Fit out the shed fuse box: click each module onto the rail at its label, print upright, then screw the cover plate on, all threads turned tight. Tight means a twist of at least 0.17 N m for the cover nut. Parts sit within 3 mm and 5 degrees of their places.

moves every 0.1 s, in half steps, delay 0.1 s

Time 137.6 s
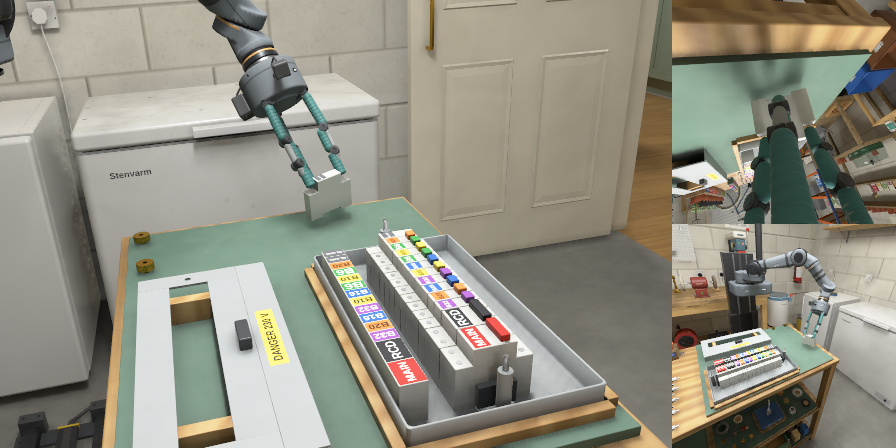C524 R489586495544575451547528584052e431492496

R492524499486490500500
R496512499
hold
hold
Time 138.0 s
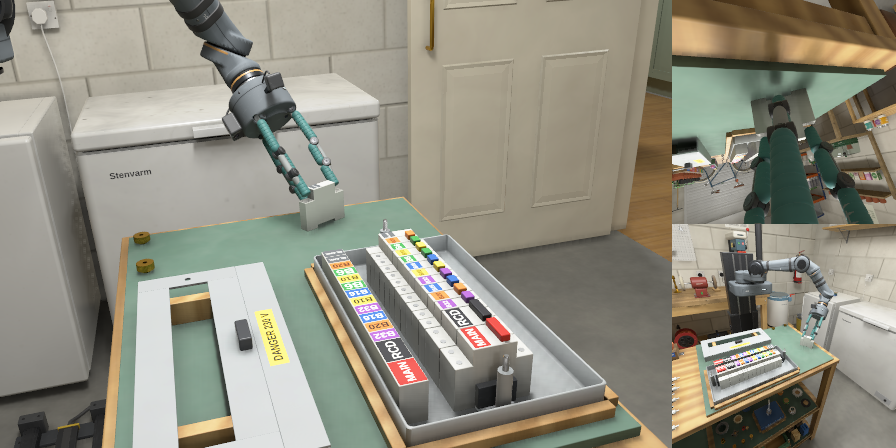C524 R487589495548570447541536584052e430496498

R500500500502500502513
R500500500500500500500
R500500502
R497498504
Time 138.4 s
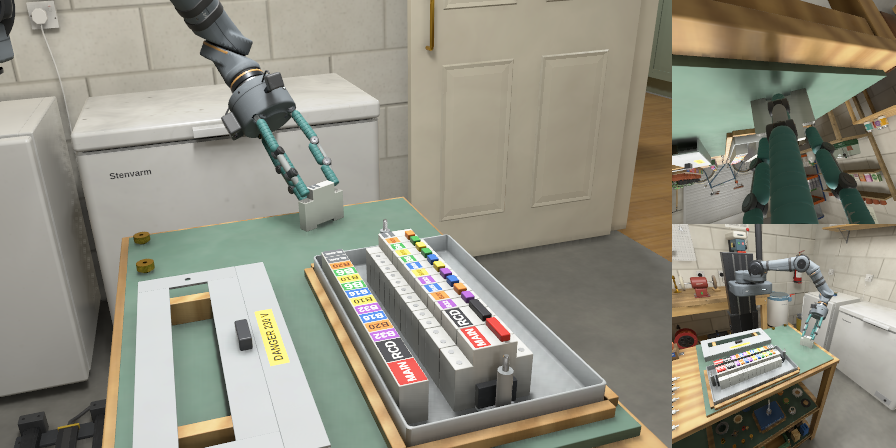C524 R487589495548570447541536584063e430496498

R495492507
R488482514
R483470520502502498500
R488460512507508497500
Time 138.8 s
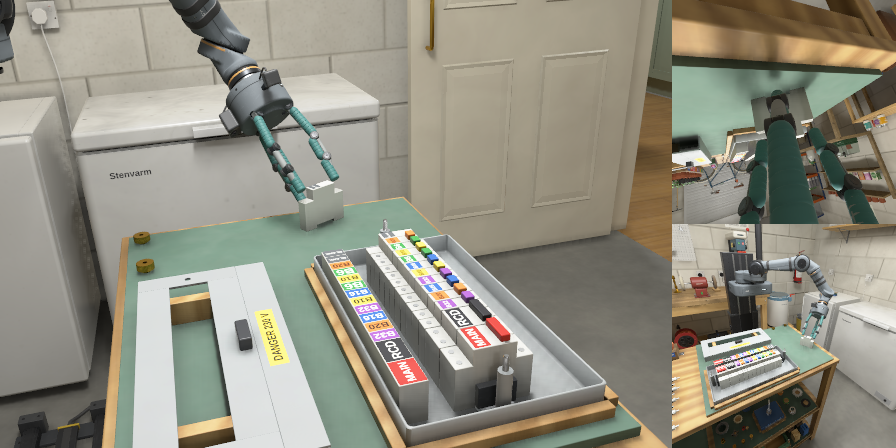C524 R485587497548570447541535584065e428493499

R498456500511518494500
R508462489522534487500
R512472486535548483500
R512482486540552480500
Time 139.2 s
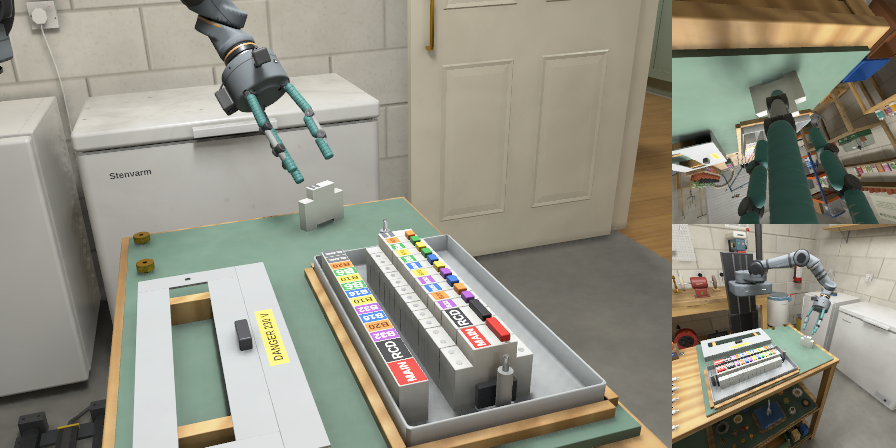C524 R485578497544573448559520578065e430485495

R513488484540554478500
R512494486540554480500
R512498488540552480500
R512500488535546483500
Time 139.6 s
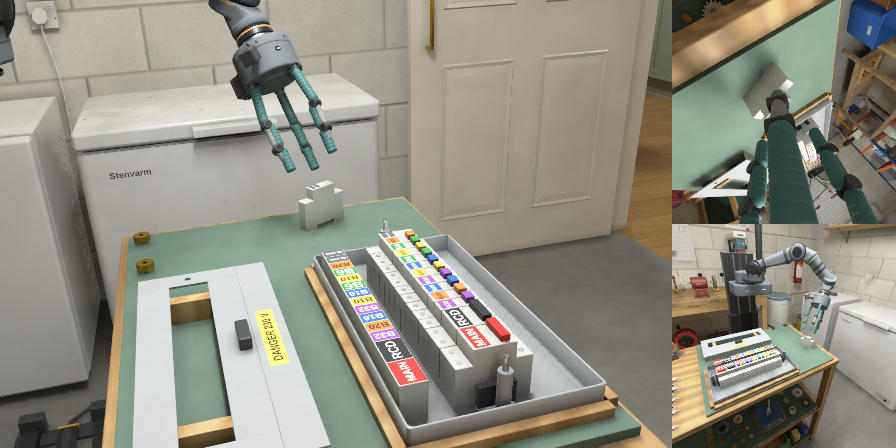C524 R488576494536582456586488549065e434480486

R509498491528538486500
R505500495515522492500
hold
R500500502500500500500
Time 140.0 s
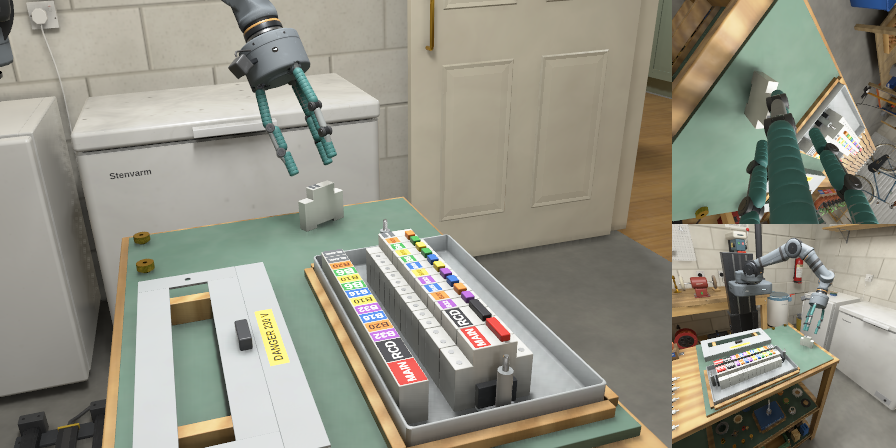C524 R489576492534586462593474525065e436477482

hold
R502502498
R507516491
R512532486
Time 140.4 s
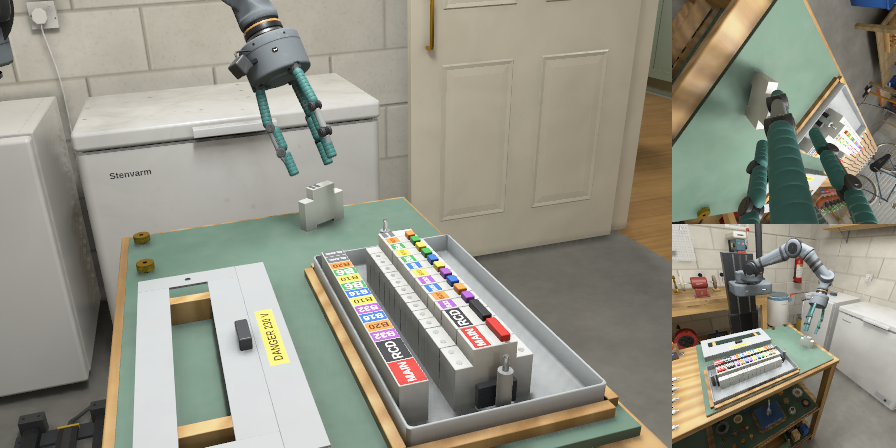C524 R490576492534586462593474525065e436478482

R515538482
R515534484
R510520489
R505508497
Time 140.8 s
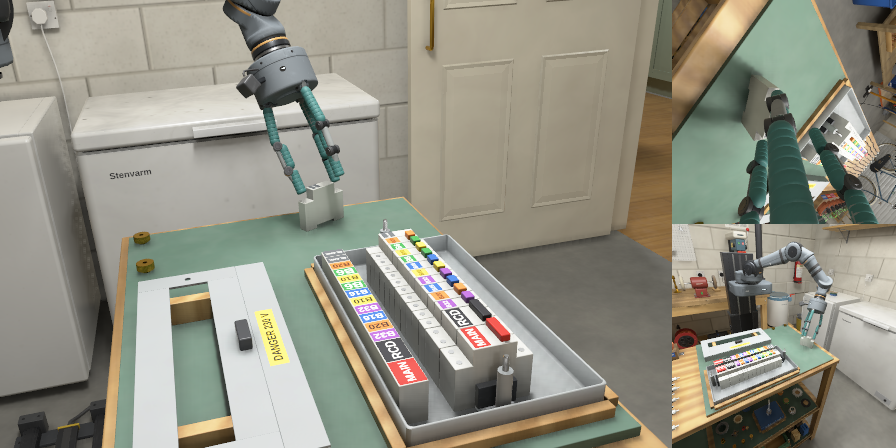C524 R492584489534586461593474525065e439482481

hold
hold
R500500500500498500478
hold
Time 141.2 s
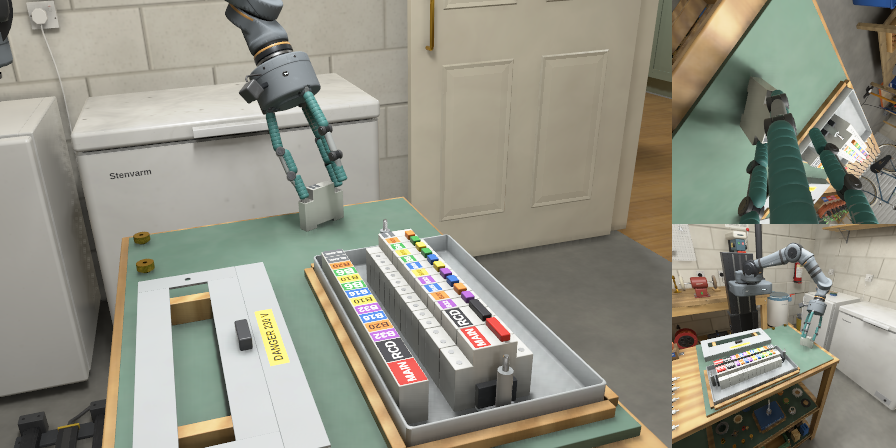C524 R493584488534586462593474526064e439482481

hold
hold
hold
hold
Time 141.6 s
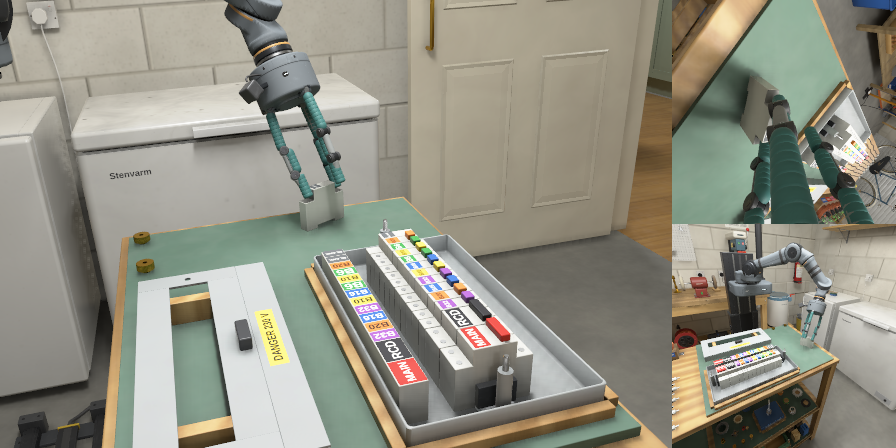C524 R493584488534586462593474526052e439482481

hold
hold
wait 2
R500472498500502500500
R503442490500504500500
